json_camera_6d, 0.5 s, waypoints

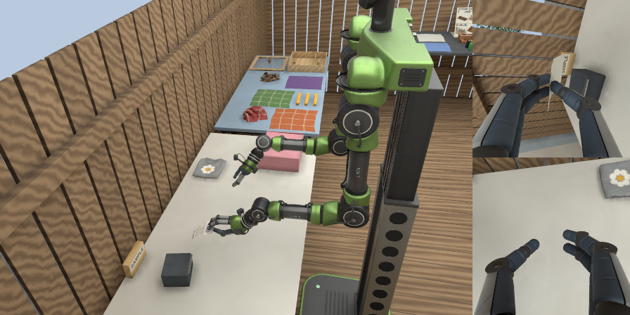R 0 113 1798, -50 62 60, 25 -56 79, 37, tips 0 -28 146, 12 26 147, -12 26 146. L -100 287 1517, -95 13 28, 26 81 53, 0, tips 0 6 144, 12 -8 146, -12 -6 146. Base. Camera 1299, -7 -82 -56
{"right": {"position": [0.000, 0.113, 1.798], "rotation": [-0.830, -0.543, -0.124, 0.249, -0.561, 0.789], "gripper": 0.037, "thumb": [0.000, -0.028, 0.146], "index": [0.012, 0.026, 0.147], "middle": [-0.012, 0.026, 0.146]}, "left": {"position": [-0.100, 0.287, 1.517], "rotation": [0.154, -0.574, 0.804, 0.264, 0.808, 0.526], "gripper": 0.000, "thumb": [0.000, 0.006, 0.144], "index": [0.012, -0.008, 0.146], "middle": [-0.012, -0.006, 0.146]}, "base": [0.000, 0.000, 0.000]}

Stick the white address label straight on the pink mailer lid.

{"right": {"position": [0.000, 0.113, 1.798], "rotation": [-0.830, -0.544, -0.125, 0.249, -0.561, 0.789], "gripper": 0.036, "thumb": [0.000, -0.028, 0.146], "index": [0.012, 0.026, 0.147], "middle": [-0.012, 0.026, 0.146]}, "left": {"position": [-0.050, 0.233, 1.571], "rotation": [0.228, -0.568, 0.791, 0.267, 0.817, 0.511], "gripper": 0.000, "thumb": [0.000, -0.001, 0.141], "index": [0.012, -0.001, 0.143], "middle": [-0.012, 0.003, 0.142]}, "base": [0.000, 0.001, 0.000]}
